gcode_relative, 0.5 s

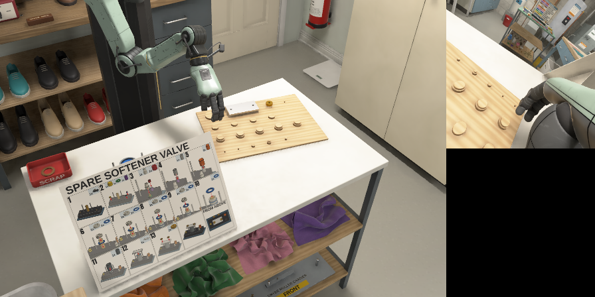R 299 490 107, 0 0 -100, 85 52 0, 69, tips 19 12 148, 31 100 150, 8 100 150, -13 49 79. Base. Camera 1536 791 1042, -73 -16 -66, -20 98 -1

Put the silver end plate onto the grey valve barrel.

G91 G1 X-99.0 Y54.2 Z-30.8 A-0.4 B0.0 C-2.1 S69.2
